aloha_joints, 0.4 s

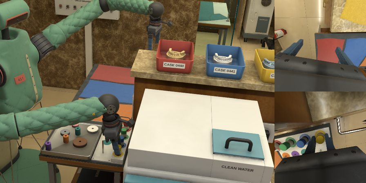R joints 103 52 -94 96 92 -84 30, 859 -320 53, 20 5 -98, 24 -97 0, 30. L joints 139 66 -123 101 110 -98 31, 699 502 184, 0 0 -100, 0 -100 0, 110. Torso joints 451. Base. Camera 1360 -1414 998, -32 81 -49, 92 39 4
[2.421, 1.153, -2.155, 1.766, 1.917, -1.711, 0.540, 1.00, 1.789, 0.912, -1.645, 1.672, 1.606, -1.469, 0.523, 0.27, 0.451, 0.000, 0.000, 0.000]

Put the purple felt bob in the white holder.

[2.421, 1.153, -2.155, 1.766, 1.917, -1.711, 0.540, 1.00, 1.794, 0.912, -1.641, 1.671, 1.610, -1.477, 0.523, 0.40, 0.451, 0.000, 0.000, 0.000]
